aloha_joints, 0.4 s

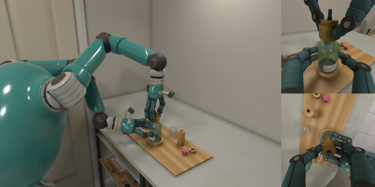R joints 145 10 111 122 68 77 -95, 357 -434 139, -1 1 -100, -100 1 2, 28, tips 0 -23 145, 12 22 146, -12 24 146. L joints 140 -21 -110 75 -164 61 40, 352 -428 72, 62 -75 -23, -77 -64 -1, 50, tips 0 33 145, 12 -33 146, -12 -34 146. Torso joints 384. Camera -326 -880 533, 75 57 -33, 61 -80 -1
[2.440, -0.366, -1.928, 1.311, -2.858, 1.069, 0.696, 0.39, 0.000, 0.033, 0.145, 0.012, -0.033, 0.146, -0.012, -0.034, 0.146, 2.539, 0.179, 1.939, 2.128, 1.186, 1.352, -1.663, 0.23, 0.000, -0.023, 0.145, 0.012, 0.022, 0.146, -0.012, 0.024, 0.146, 0.384]

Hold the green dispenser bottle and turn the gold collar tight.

[2.437, -0.368, -1.930, 1.309, -2.859, 1.069, 0.698, 0.28, 0.000, 0.011, 0.139, 0.012, -0.015, 0.143, -0.012, -0.015, 0.143, 2.437, 0.148, 1.857, 2.140, 1.254, 1.460, -0.847, 0.11, 0.000, -0.002, 0.137, 0.012, 0.007, 0.142, -0.012, 0.006, 0.140, 0.385]
